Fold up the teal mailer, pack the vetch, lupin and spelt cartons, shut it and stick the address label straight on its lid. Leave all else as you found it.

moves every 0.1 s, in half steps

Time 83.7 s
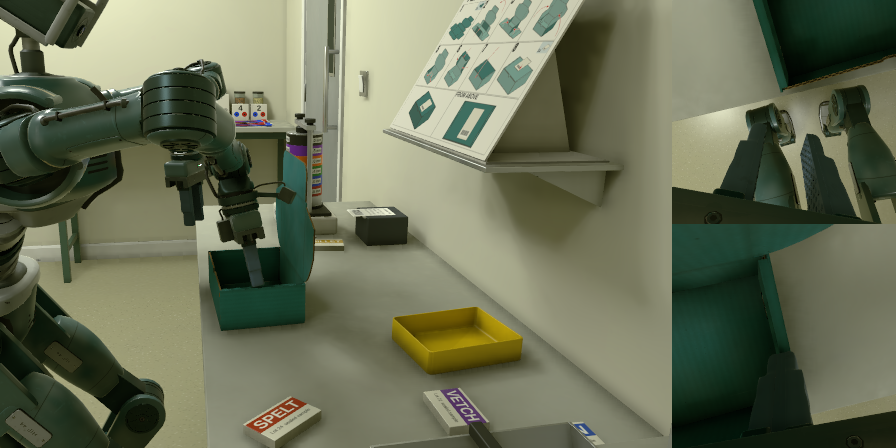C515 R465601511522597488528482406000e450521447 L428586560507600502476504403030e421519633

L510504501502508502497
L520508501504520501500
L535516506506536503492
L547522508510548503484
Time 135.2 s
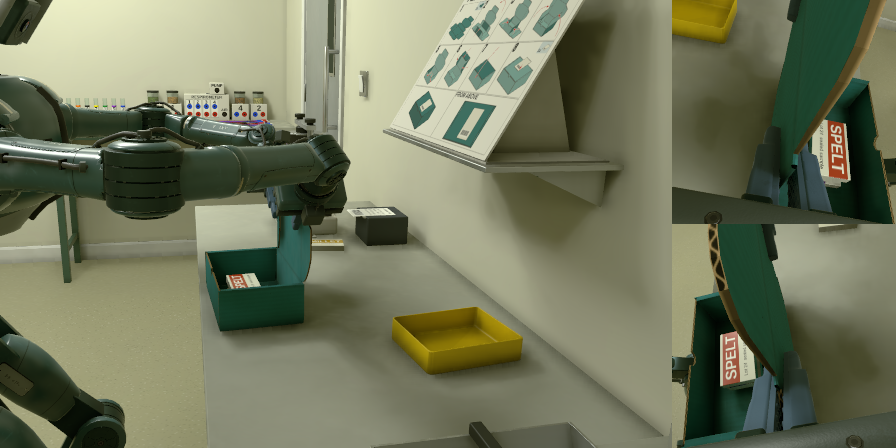C515 R482576525478565573596500529002e444538428 L472580558522557421404500473008e390544628

hold
hold
hold
R503500496500502500518
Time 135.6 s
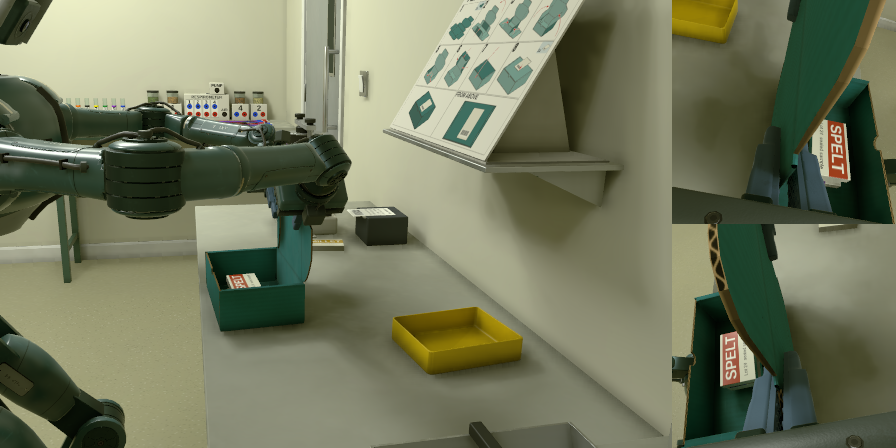C515 R482576525478565573596500529003e444538428 L472580558522557421404500473008e390544628

R502502488502502500538
R497506462506502497500 L498500500501500496500
R494512434509502495533 L494500499503500492500
R487520413513500494500e456514423 L494500499503500490500
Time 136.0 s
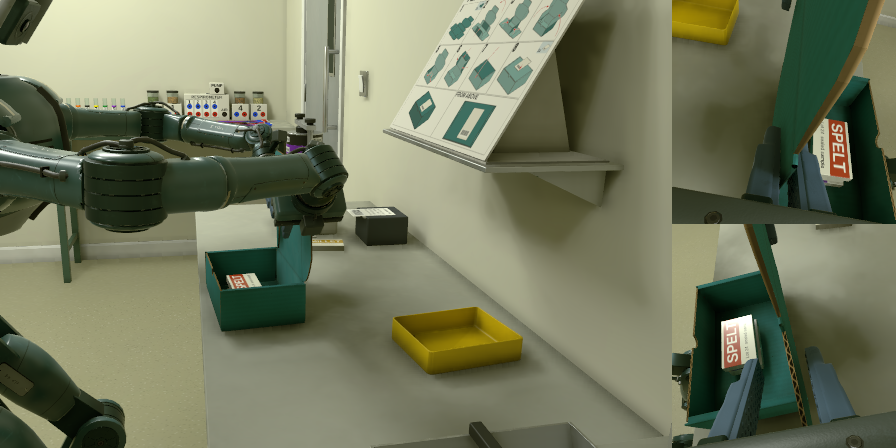C515 R482578515481562576596496527039e441540421 L471580557525557422404504472008e389544629

R475526410515498494500e450518424 L492500497503500492500
R462522438511498491500 L492500497503500490500
R452516474506500487500 L490500497504500487500
R446514501504500487500 L492502501504498485500
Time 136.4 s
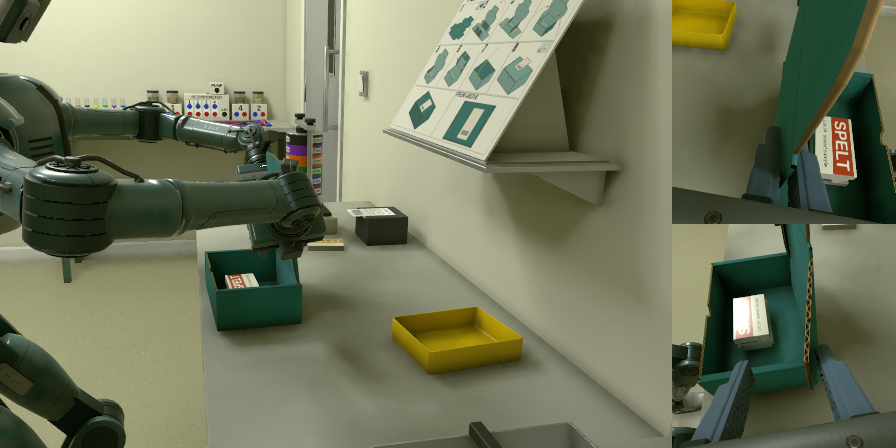C515 R474582504485557581596487526050e431542407 L469580557528557423404512475008e386544631

R447514511502498488500 L494502501504496485500
R452516522502498488500 L494502499502496486500
R459516529502498488500 L494502499502496486500
R468516530504498485500 L492504497504496483500
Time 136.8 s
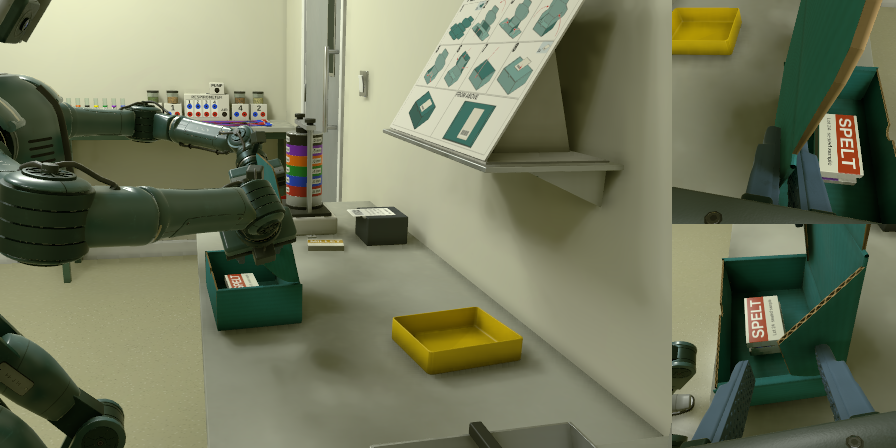C515 R465585508491556582594477526050e427543402 L467581557534556425406523474008e383544633

R475516529506498481486 L487504496503496479500
R484520518507498475500 L483508492507498473500
R491524509508498469477 L477512491508500467500
R496524502510500465500 L475514491509500463500
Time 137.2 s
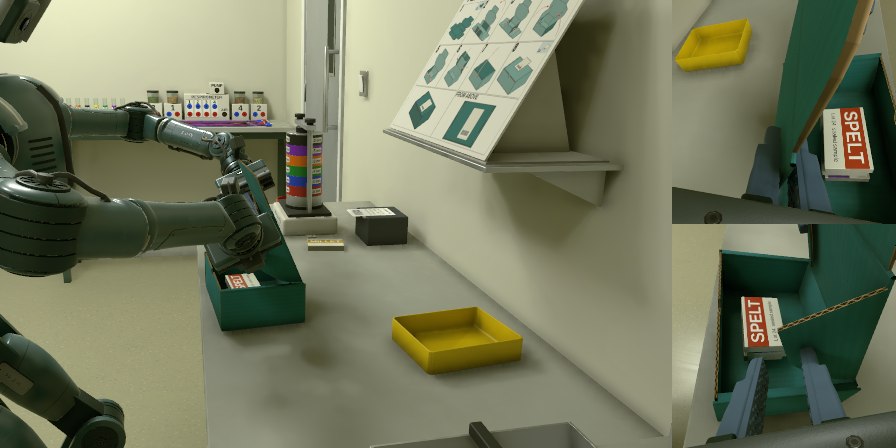C515 R462589511501552585587458525023e425545401 L463582556547552428413543475008e377544636

R498522500509500463482 L475516491509500463500
R500520500509500463500 L477518491510500465500
R500522500510500465487 L477520491510502467500
R500522500510498467500 L479520493508502469500
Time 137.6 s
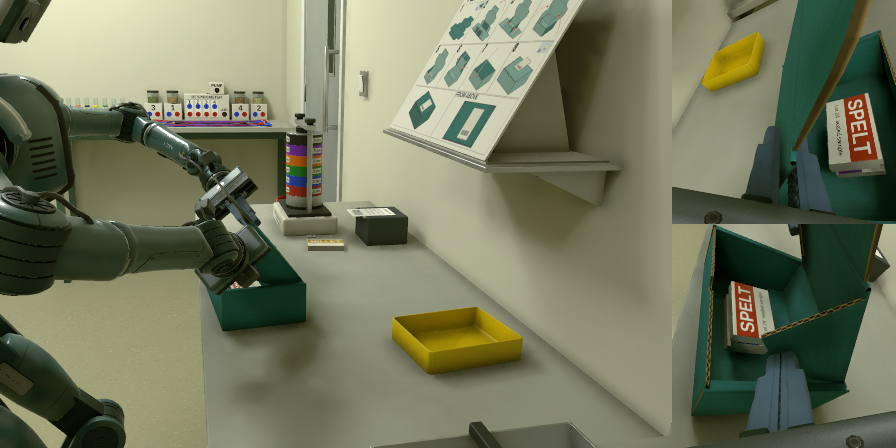C515 R462594511514544589573435521000e421549398 L459586554559543432428566479008e371545639

R498520500508498469500 L481520492508502471500
R496520500508500471500 L483520492507500473500
R494522501509500473500 L485520494507500473500
R496516500506500481500 L490514497504500481500
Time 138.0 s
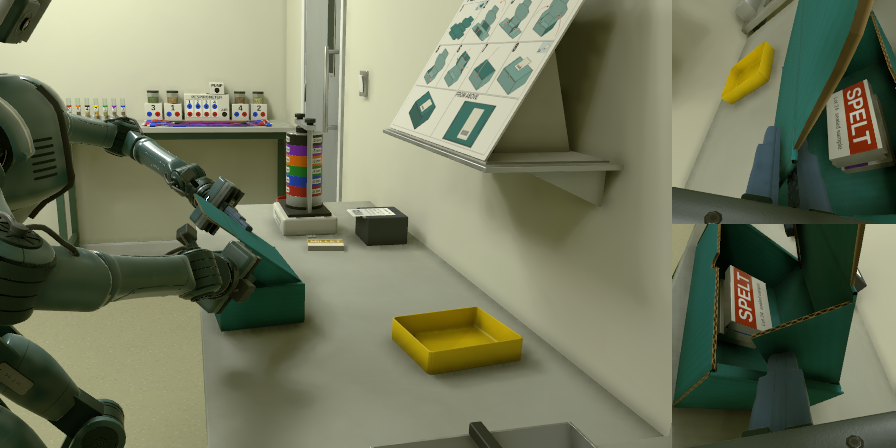C515 R461598511522534591558420516000e417556397 L455589553567534434443581484008e366553640

L498508498
R500506500
hold
hold
R497500488 L500504498500500498500
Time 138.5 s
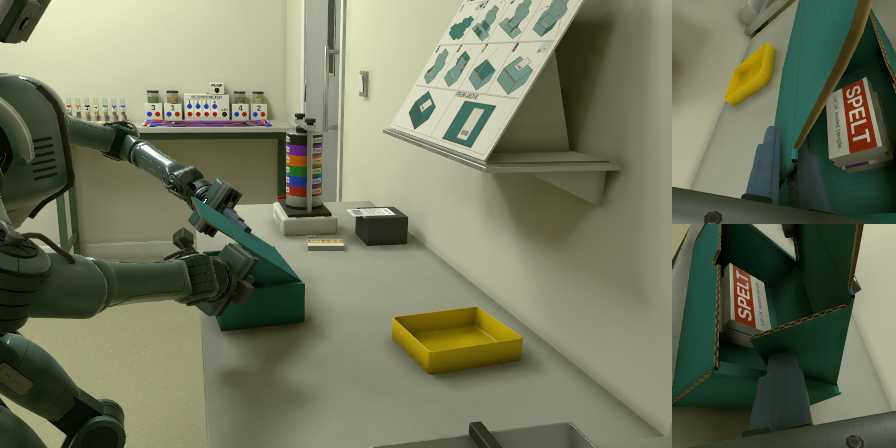C515 R461598511523533592556419515000e415558396 L455590553567534434444581484008e364556640

R493492473496498500500 L500506498501500494500
R486474469488496498500 L500506500
R483452478481494490500
R482440484474492487500
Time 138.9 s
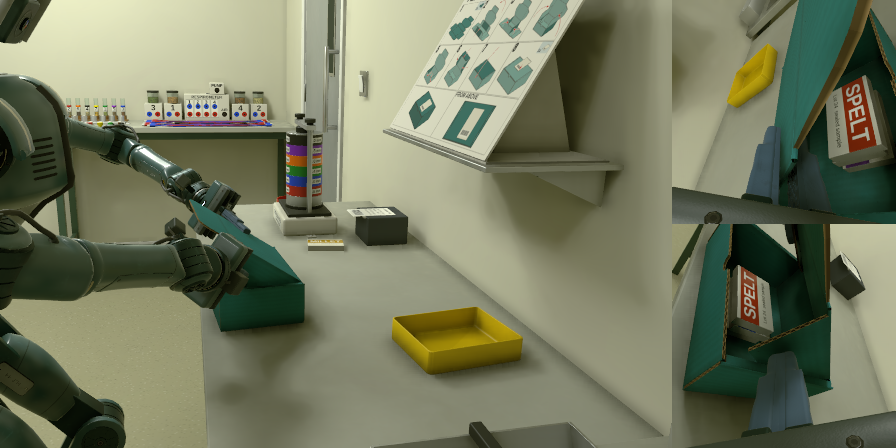C515 R458592506521539590553418523000e413550393 L455590553568532434446583485008e364558639

R478432489468488484500
R473414497457484479500
R469416522449480476500
R465434557447478476500
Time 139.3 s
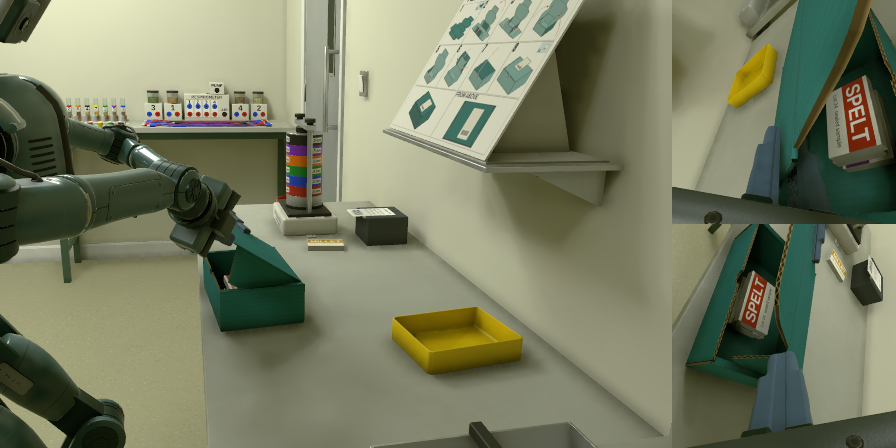C515 R452576506519561577536423552000e416540393 L455590553568532434446583485008e364558639

R462454585449476480500
R458460598449472482500
R458476600450470484500
R458500602450466486500
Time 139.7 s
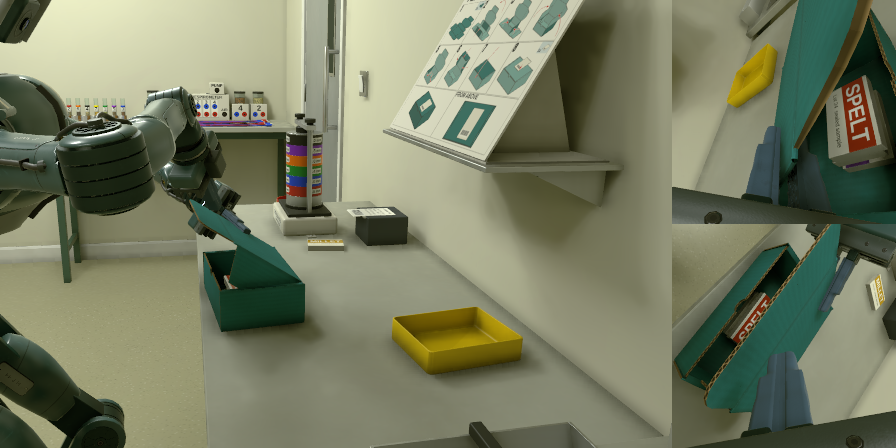C515 R444568525516582554513444582000e440532420 L455590553568532434446583485008e364558639

R462520596452468490500
R466528585459470491500e532460659
R469542558471478496500e514482609 L500504502
R469562522 L498504502500500498500
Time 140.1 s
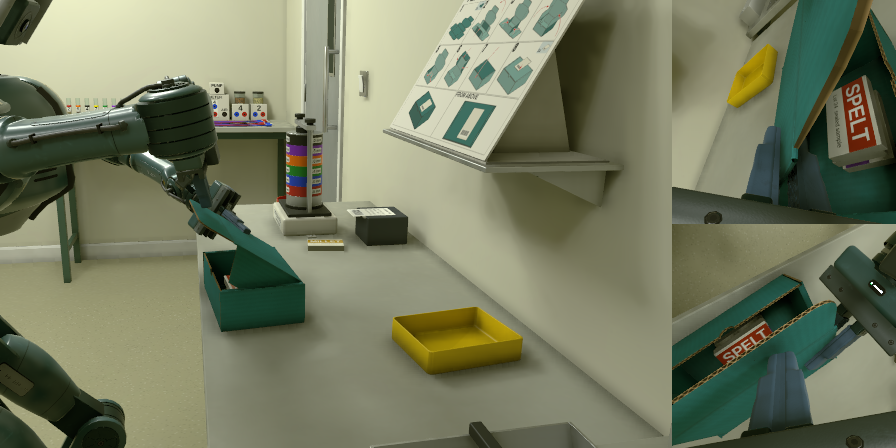C515 R437574542514594531492470595000e449524452 L455590553568532434447583485008e364559639

R476570499498496500500 L498506502500500496500
R487568496 L500502500500498496500
R498560498 L500498500498498496500
R506554499 L500498498
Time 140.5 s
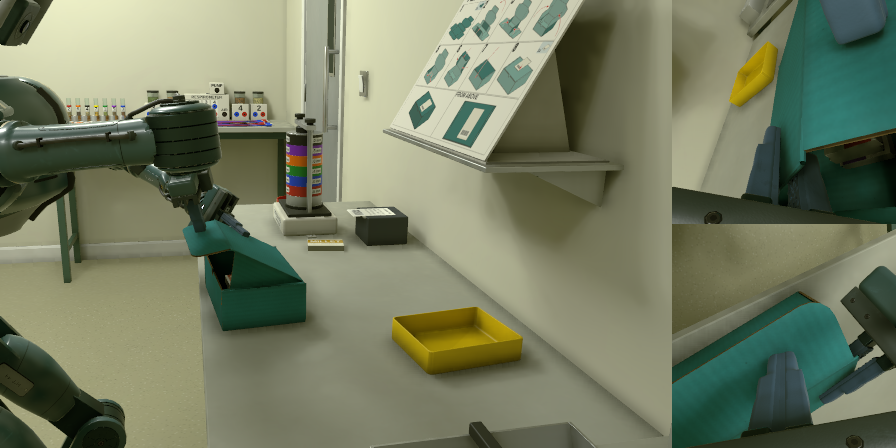C515 R434586542514594530490471595000e450530454 L454592553570531436450586488008e362562639

R512550500 L500496496496500497500
R518548502 L500494496496500497500
R523542505 L498494498
R529530506
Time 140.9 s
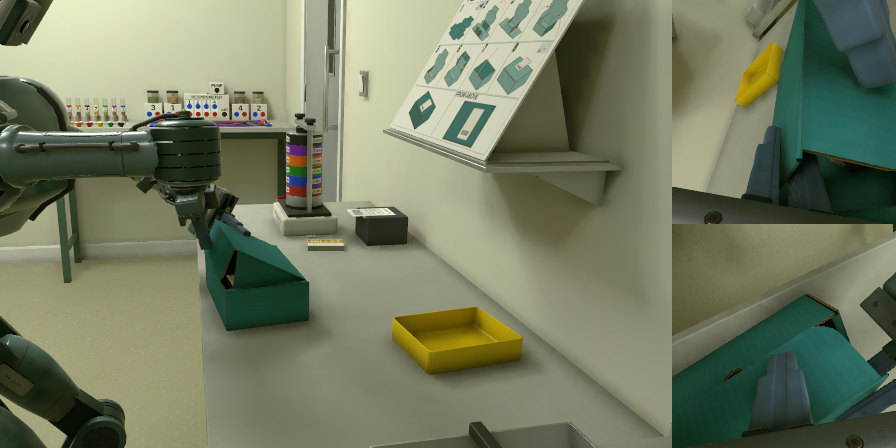C515 R437594543513595530490471595000e450535454 L455591553571529436452587487008e361564638

R529516506 L494502497498502500500
R523508505
R514506502 L494506497500502496500
R506510499 L492512497503502490500
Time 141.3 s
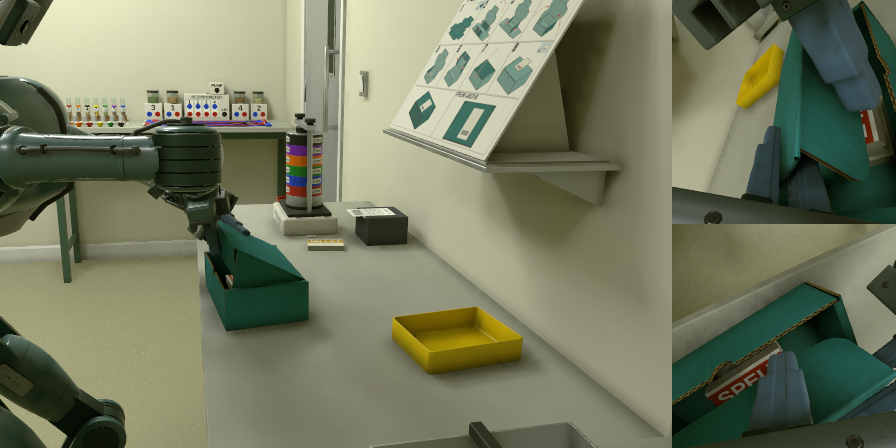C515 R441597544513595530490471595000e450536454 L455591553571528436454588487008e360565638

R498514498 L489518495504502483500
R494518497 L487522496505502477500
R496514499 L490522497505500479500
R500504500 L492518499
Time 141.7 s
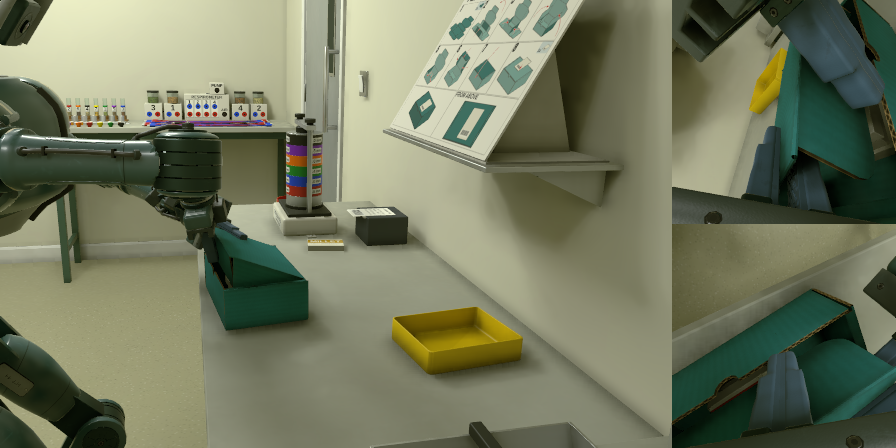C515 R439600543513595529490472595000e450538455 L454594552575520437466594490008e356573636

hold
hold
R496472484 L494510499
R494446467500502500500 L496508499
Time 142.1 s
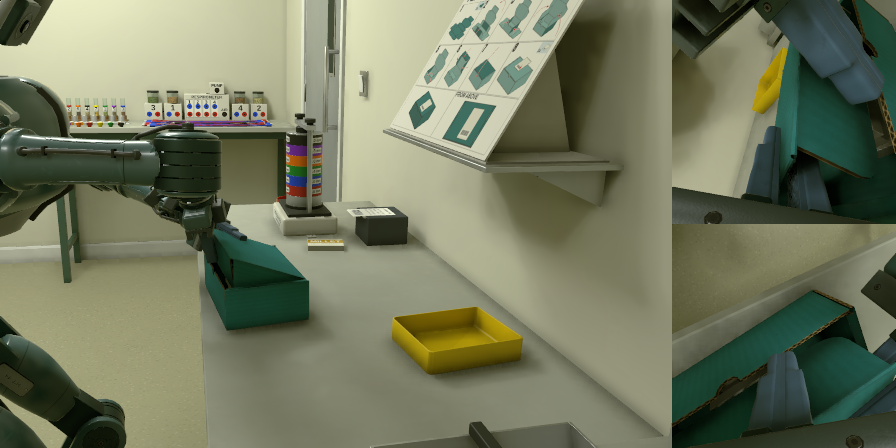C515 R438599542512595529490472595000e450537453 L453594552575520437467594490008e355574635

R512424454490500501500 L496506500e496502499
R537422455480498504500 L498504500e496500500
R563460474477498507500 Le498500500
R572506495479500509500 L498504500
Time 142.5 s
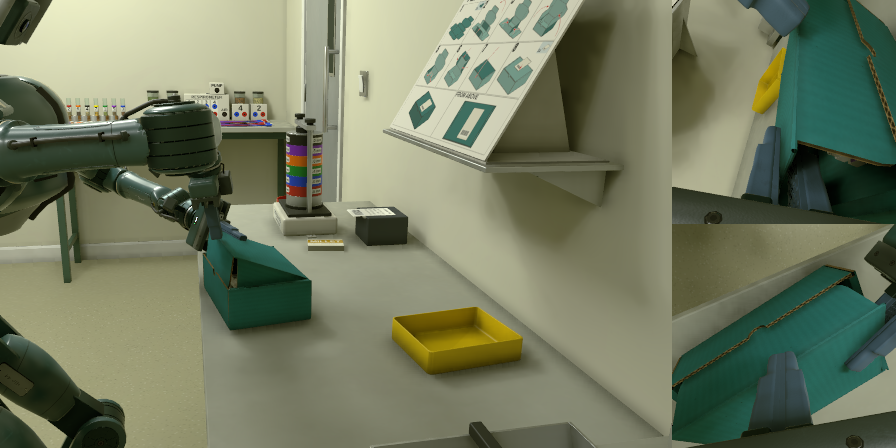C515 R445586535510598518489483598000e449529450 L453594552575520437467594490008e355575635

R547526502487500506500
R516520500 L500498502500502498510
L498494500500502498509
L498490502500500500510
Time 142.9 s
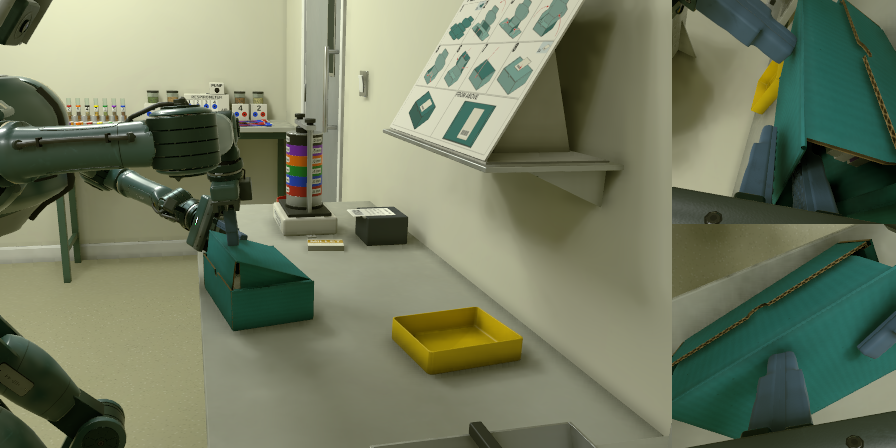C515 R450590535507599512489488599000e450531453 L453594553574520436467594491017e355574635

L487490512498500500500
L473488526
L455484540
L444482549
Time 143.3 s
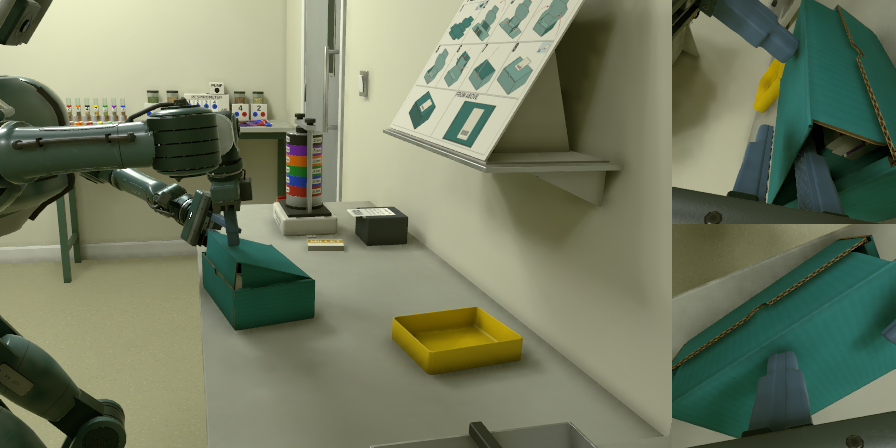C515 R451590535507599513489488599000e450530453 L448592557574520436467594491019e349569639

R500506498 L438480554500500500500
R498508498 L442482552500500502503
R496516499 L463490541500496512500
R492526497 L485496528499492524500
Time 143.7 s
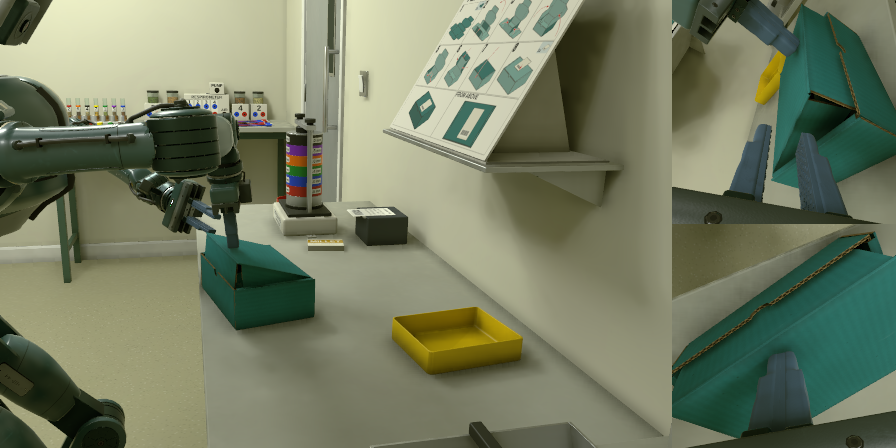C515 R450591535508599512489488599000e450531453 L437588568575522437464593490022e337554644

R492532497 L495500523498488531500
R492534497 L495498527499486536500e499456504
R492534499 L493498527497486541504e497460504
R494532499 L491496527498486545500e494468503
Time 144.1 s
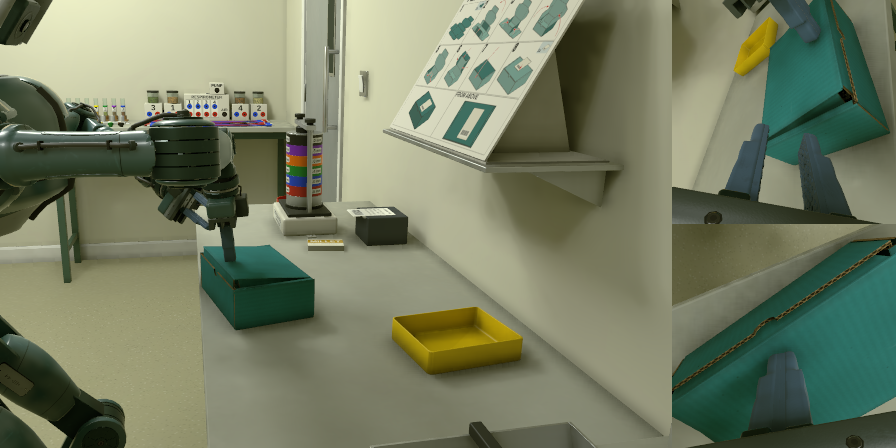C515 R449598534508599513490488599000e450534453 L436588573573539443444581484026e337545645

R496530499 L492496529497484543500e494480501
R498524500 L492496529497484543500
R500516500 L492496529497484543504
R500510500 L492494529497484543500
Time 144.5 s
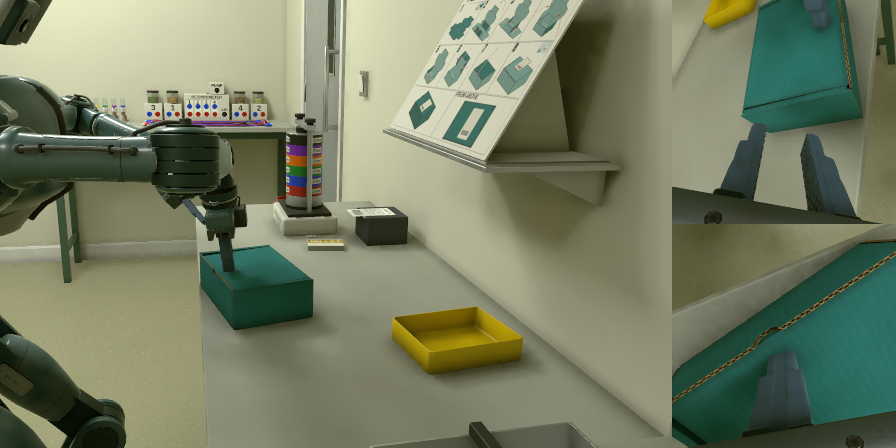C515 R448602534508599513490488599000e450537453 L434587579563559450424560475030e336541645

L491496527499486538500
R500510500 L496496517499492524500
hold
hold
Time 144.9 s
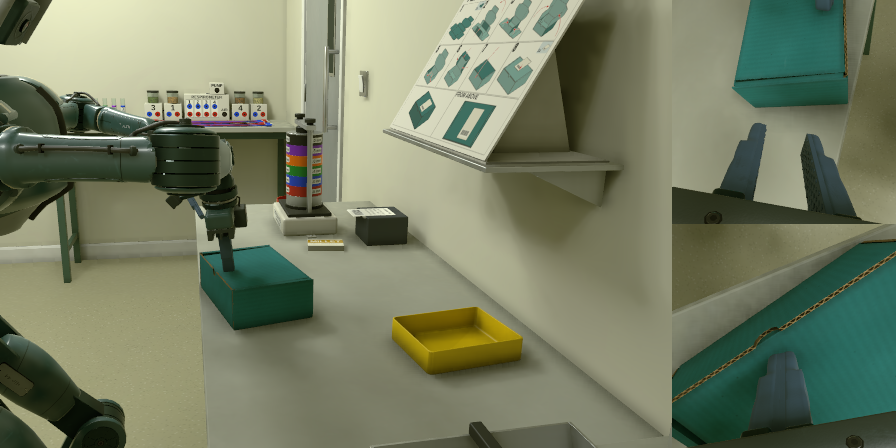C515 R448602534508599513490488599000e450537453 L432586583554570453416544469030e338540645

L500502500
hold
hold
L502502502
hold
L502502500
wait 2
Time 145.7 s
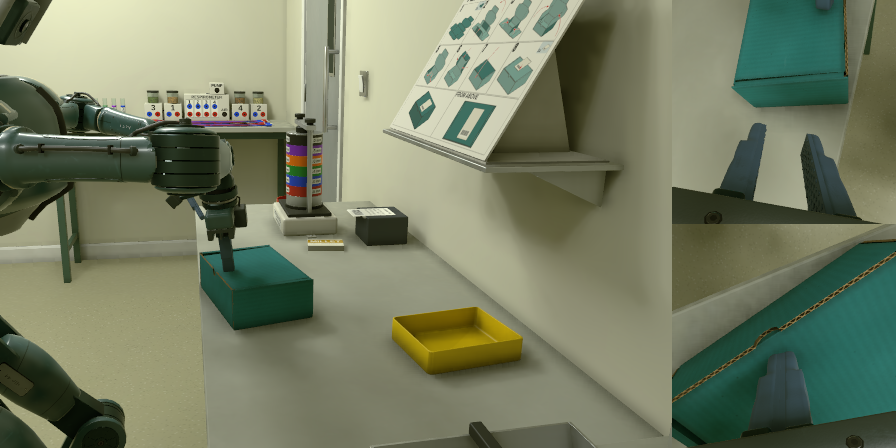C515 R448602534508599513490488599000e450537453 L432586583554570453416545469030e338540645

R500490500
R502472502502504502510
R513456510511528505506
R527456519519556508507e498482486
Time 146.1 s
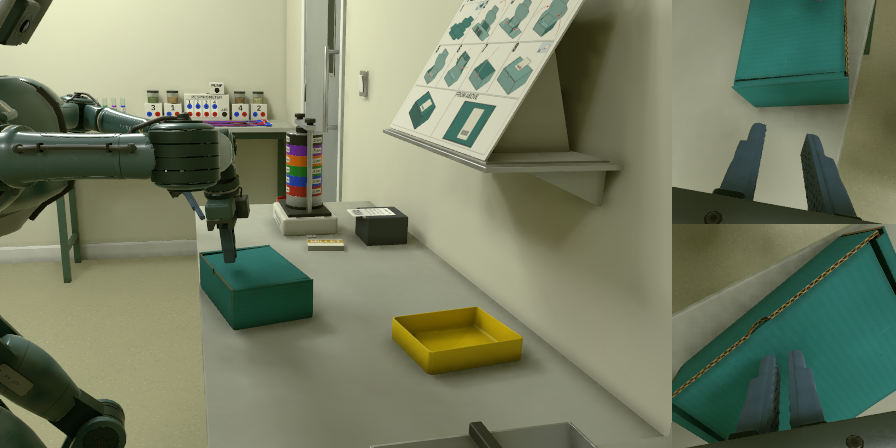C515 R450596536507598516503483599005e450535452 L432586583554570453416545469030e338540645

R537470524526574513500e499496488
R539486523528580517503
R541496523529584521500
R541496525529584523503
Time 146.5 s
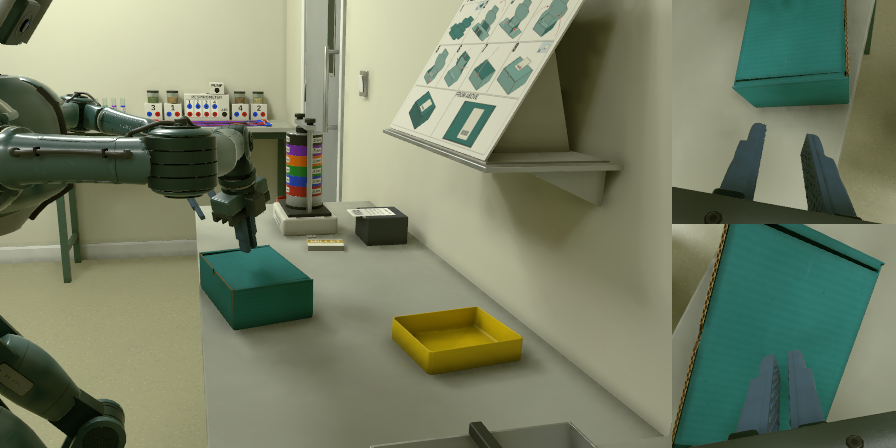C515 R458593541508595531559471575012e450536449 L433586583554570453416545469030e338540645

R541498523530582527500
R543498521530580529503
R543498521530578532500
R545498523531578534503
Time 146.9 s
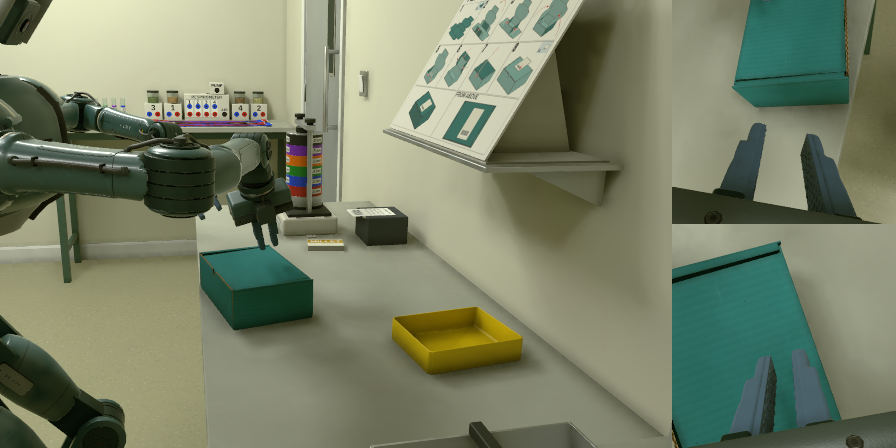C515 R467592546509589546595478524018e449542446 L433586583554570453416545469030e338540645

R545500521531576538500
R545500521531574540503
R545500521530572545500e498520500
R545500523530570547504
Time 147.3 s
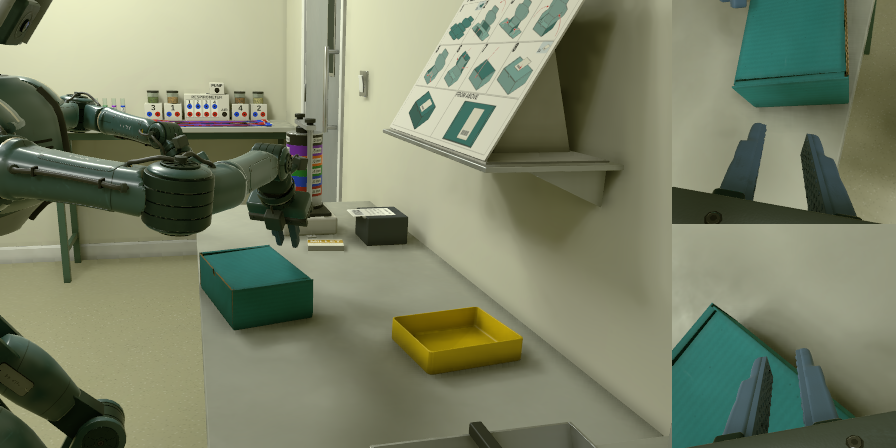C515 R477592550510581558595510470024e449547446 L433586583554570453416545469030e338540645

R547500522533568550500
R547502522533566552503
R549500522533564554500
R547500522531562557503
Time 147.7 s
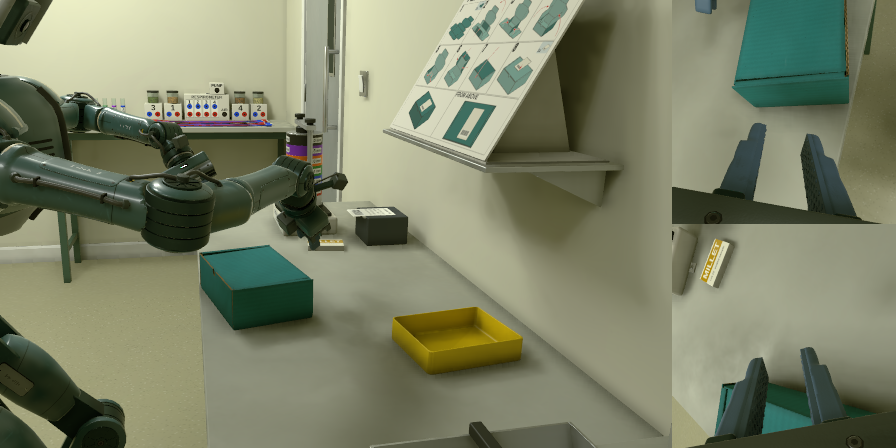C515 R487592555511570571560552439031e448553447 L433586583554570453416545469030e338540645

R547502522532560561500
R549502522532556562503
R547502524534552564500
R547504524532550564503
